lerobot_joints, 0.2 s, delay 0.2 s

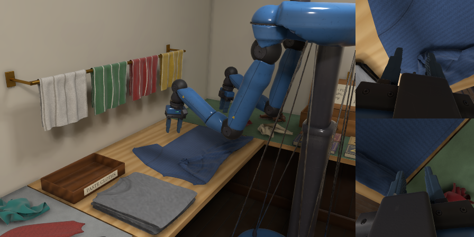R joints 12 5 118 2 -115 -64, 459 -290 164, 14 0 -99, 79 -60 11, 36. L joints -6 13 109 -1 -113 -39, 516 177 167, 14 0 -99, -69 -72 -10, 44. Torso joints 736. Base. Camera -316 1478 769, 50 -80 -33, -85 -53 2
{"right_j1.pos": 12.1, "right_j2.pos": 5.2, "right_j3.pos": 118.0, "right_j4.pos": 2.0, "right_j5.pos": -115.3, "right_j6.pos": -64.3, "right_grip.pos": 39, "left_j1.pos": -5.6, "left_j2.pos": 12.8, "left_j3.pos": 108.6, "left_j4.pos": -1.0, "left_j5.pos": -113.4, "left_j6.pos": -38.9, "left_grip.pos": 47, "t1.pos": 735.7, "forward.pos": 0.0, "left.pos": 0.0, "turn_left.pos": 0.0}

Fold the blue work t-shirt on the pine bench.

{"right_j1.pos": 12.4, "right_j2.pos": 12.2, "right_j3.pos": 110.9, "right_j4.pos": 1.9, "right_j5.pos": -115.2, "right_j6.pos": -78.1, "right_grip.pos": 39, "left_j1.pos": -5.4, "left_j2.pos": 16.6, "left_j3.pos": 106.1, "left_j4.pos": -1.2, "left_j5.pos": -112.8, "left_j6.pos": -53.3, "left_grip.pos": 47, "t1.pos": 735.7, "forward.pos": 0.0, "left.pos": 0.2, "turn_left.pos": 0.0}
